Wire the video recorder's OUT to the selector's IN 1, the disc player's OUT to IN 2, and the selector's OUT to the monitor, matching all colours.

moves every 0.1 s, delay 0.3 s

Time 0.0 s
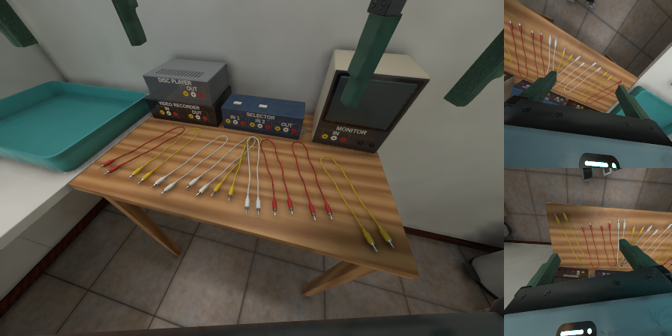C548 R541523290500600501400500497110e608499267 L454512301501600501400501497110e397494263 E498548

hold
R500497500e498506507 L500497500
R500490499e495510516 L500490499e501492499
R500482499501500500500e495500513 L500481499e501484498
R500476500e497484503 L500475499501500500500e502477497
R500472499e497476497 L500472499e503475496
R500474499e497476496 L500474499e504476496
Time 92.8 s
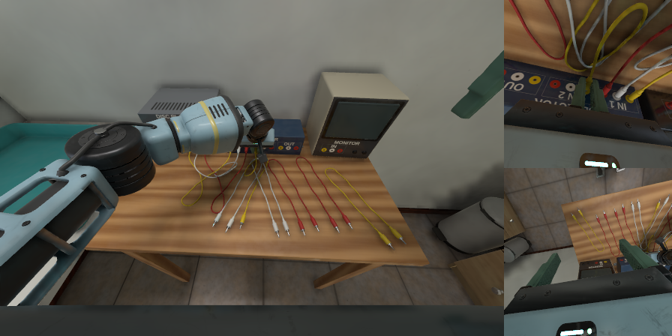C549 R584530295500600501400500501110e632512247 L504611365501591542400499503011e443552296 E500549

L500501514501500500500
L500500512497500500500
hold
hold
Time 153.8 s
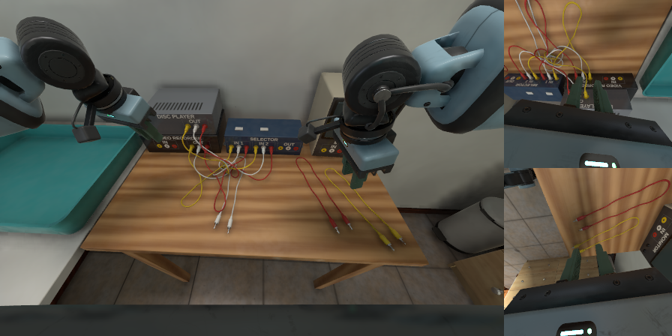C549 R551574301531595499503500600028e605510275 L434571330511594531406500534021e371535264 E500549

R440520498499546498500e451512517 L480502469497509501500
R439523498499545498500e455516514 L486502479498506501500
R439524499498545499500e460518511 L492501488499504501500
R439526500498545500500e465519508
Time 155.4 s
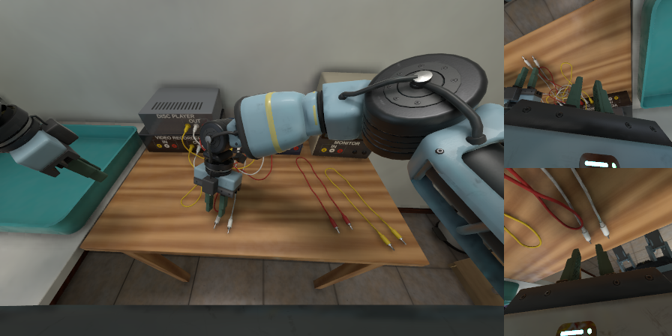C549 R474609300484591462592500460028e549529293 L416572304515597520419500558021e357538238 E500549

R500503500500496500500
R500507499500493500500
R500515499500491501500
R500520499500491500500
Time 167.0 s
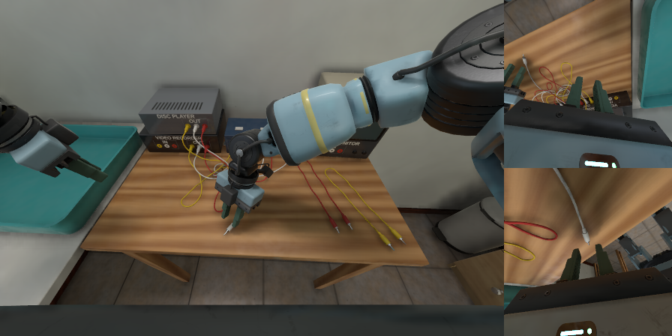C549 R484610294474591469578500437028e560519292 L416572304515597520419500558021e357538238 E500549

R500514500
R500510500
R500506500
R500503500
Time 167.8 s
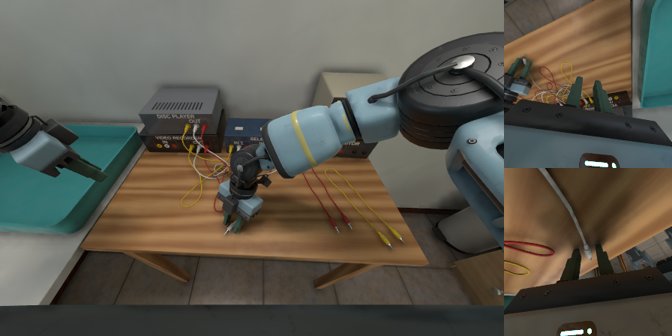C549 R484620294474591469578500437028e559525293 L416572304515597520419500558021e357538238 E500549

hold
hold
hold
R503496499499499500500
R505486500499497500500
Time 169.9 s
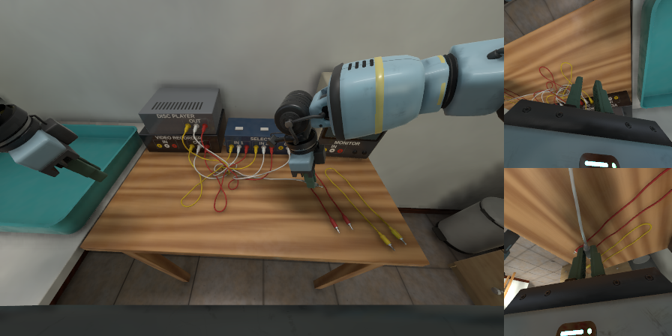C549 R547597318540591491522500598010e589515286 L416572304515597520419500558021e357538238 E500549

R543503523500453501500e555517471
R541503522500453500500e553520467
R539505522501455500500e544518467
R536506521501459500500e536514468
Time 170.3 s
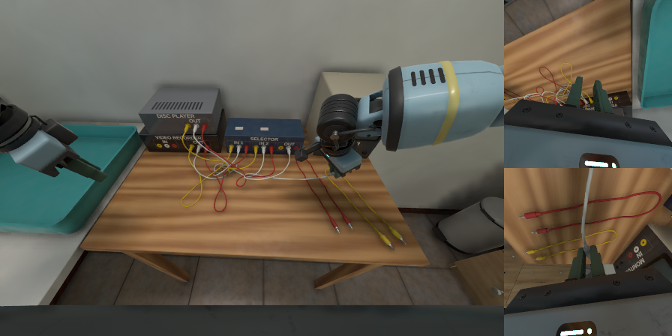C549 R565597326537592516460500592010e605517279 L416572304515597520419500558021e357538238 E500549

R533506521501462500500
R530509523501464500500e522521479
R527512525501468500500e514520487
R520512522500478500500e505512496
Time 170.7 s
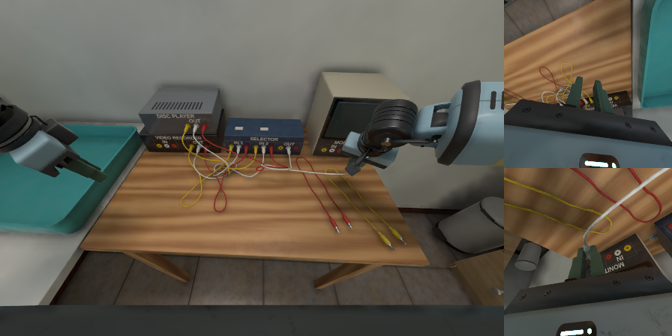C549 R582599336519591536413500549010e624524265 L416572304515597520419500558021e357538238 E500549

R510510518500488500500
R503506510500495499500
hold
R500500500
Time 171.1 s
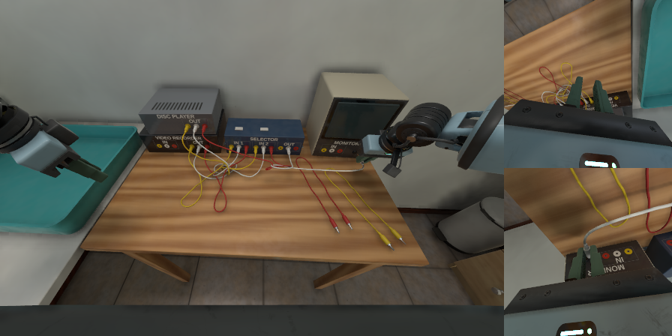C549 R594604346501592540400499504010e629532260 L416572304515597520419500558021e357538238 E500549

hold
hold
hold
hold
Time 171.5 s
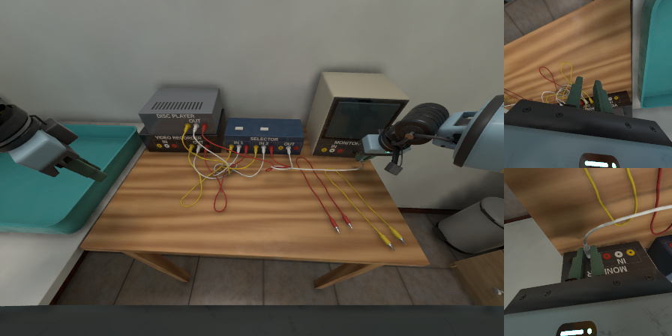C549 R595605348501591540400500502010e629532260 L416572304515597520419500558021e357538238 E500549

R499500500
R495501501
R489502502500501500500
R482503503500502500500
R477504504500503500500
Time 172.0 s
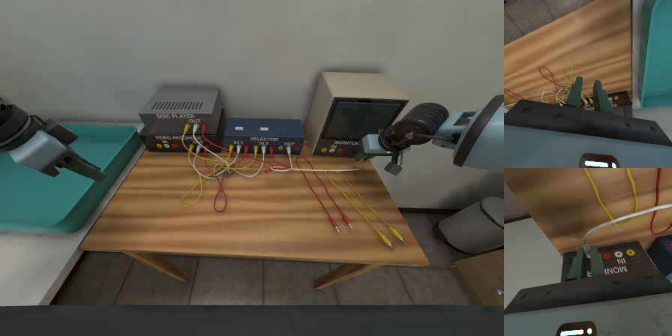C549 R595605348501592540400500502010e629532260 L416572304515597520419500558021e357538238 E500549

R474507506500503500500
R474509507500503500500
R478510509500502500500
R484509510500502500500
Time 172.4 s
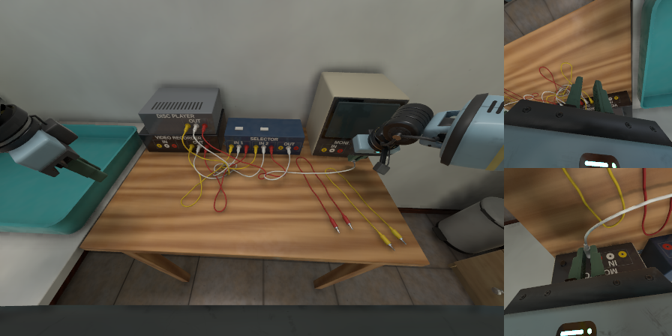C549 R586607350502591540400500505010e624532267 L416572304515597520419500558021e357538238 E500549

R492506510
R497504508
hold
hold
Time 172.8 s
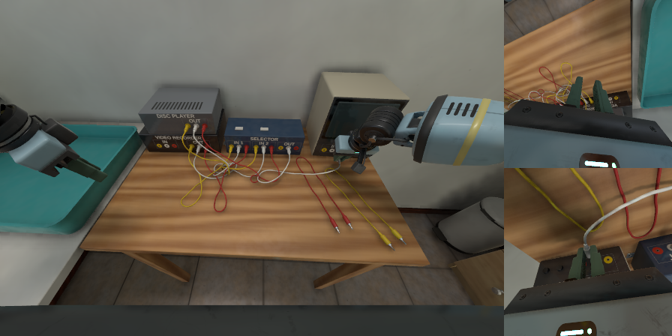C549 R578610353504592540400500508010e619533272 L416572304515597520419500558021e357538238 E500549

hold
hold
R500500504
R500501507
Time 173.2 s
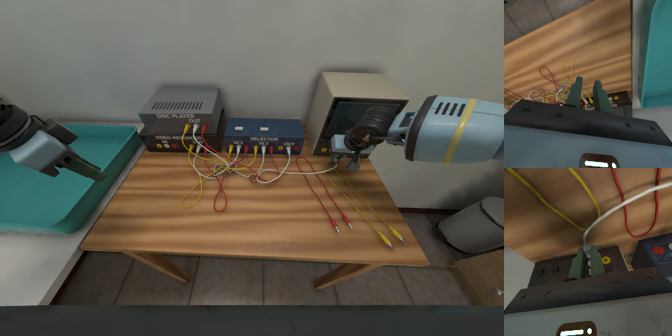C549 R577611355504591540400500509010e617534274 L416572304515597520419500558021e357538238 E500549

R500501507
R501500505
R501500504
R500500505501500500500
R501500506
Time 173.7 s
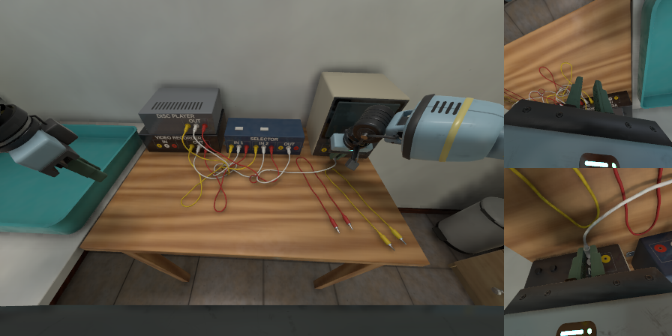C549 R577612357504592540400500509010e616535275 L416572304515597520419500558021e357538238 E500549

R501500507
hold
hold
hold
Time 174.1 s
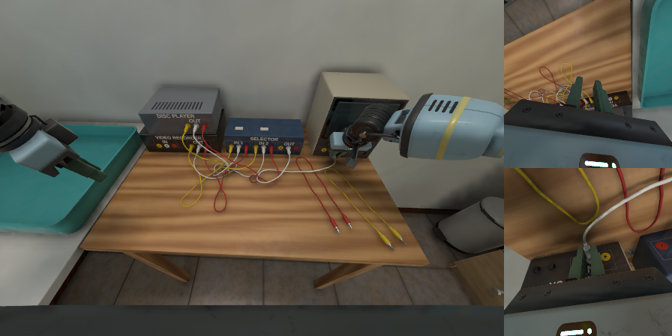C549 R578612359503591541400500509010e615535276 L416572304515597520419500558021e357538238 E500549

R501501507502500500500
R501501510503500500500
R501502513505500500500e496499503
R502502515507500499500
R502502515507500499500
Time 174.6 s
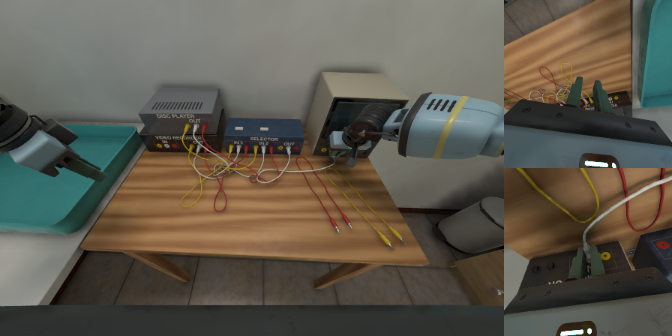C549 R578612360503591540400500509010e615536277 L416572304515597520419500558021e357538239 E500549

R502502512
R502502512501500500500
R502501512498500500500
R502501512499500500500
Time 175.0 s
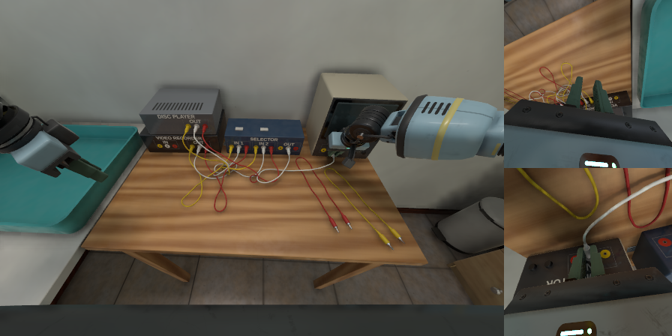C549 R578612362504589544400500509010e614535277 L416572304515597521419500558021e357538239 E500549

R502501512501500500500
hold
hold
R501501508502500500500
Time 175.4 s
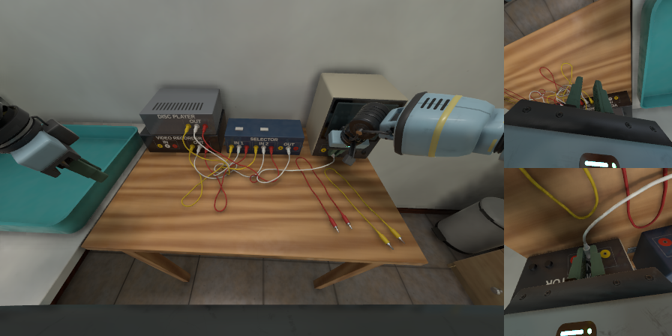C549 R578612362504591540400500509010e613535279 L416572304515597521419500558021e357538239 E500549

R501501504501500500500
R501501501
R500501499
R500501499
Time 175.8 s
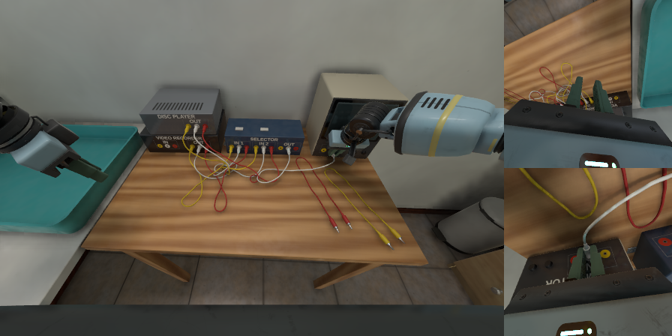C549 R578612362504592540400500509010e613535278 L416572304515597520419500558021e357538238 E500549

hold
hold
R500501499500500500511
hold
hold
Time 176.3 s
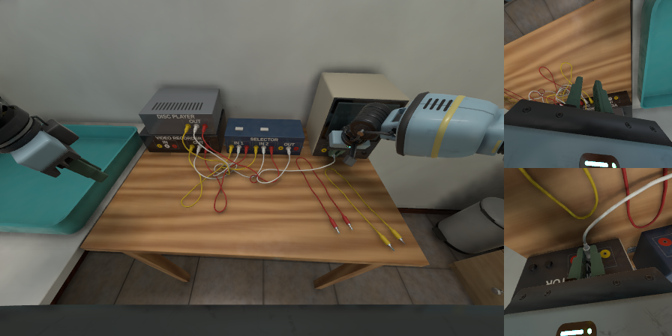C549 R578612361504591541400500509010e614535277 L416572304515597520419500558021e357538238 E500549

hold
R500495497500501500500
R499486491500504500500
R497478482499513500507e507491493
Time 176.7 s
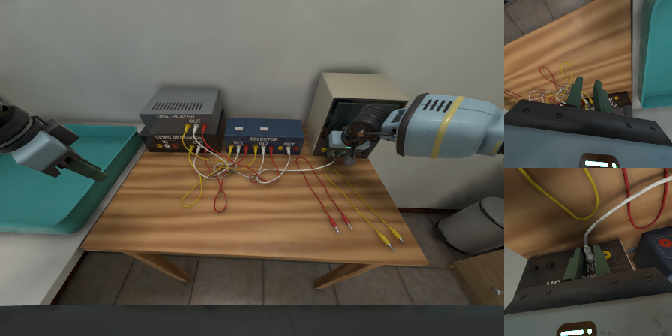C549 R578612361504591541400500509021e614535277 L416572304515597520419500558021e357538238 E500549

R495474471499527500500e505490494
R495477464499539500500
R494483463500546500500
R493490463499548499500
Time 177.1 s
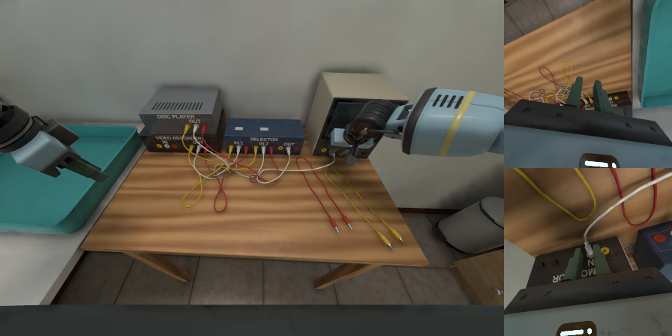C549 R577605355509591539403500523027e616531274 L416572304515597520419500558021e357538238 E500549

R493493463499549499500
R492496463499549500500e483493511
R491499462499549500500
R491499462499549499500e486494508
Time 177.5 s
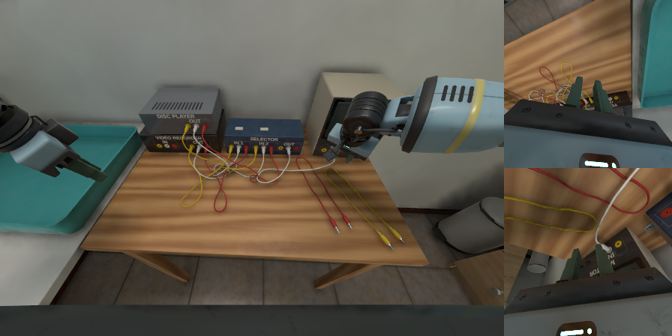C549 R574599341529591528431499573028e614528276 L416572304515597520419500558021e357538238 E500549

R490501462499549499500e490498506
R488502463499549500500e496502503
R487504463499549500500e502505500
R487505464500549500500e506504497
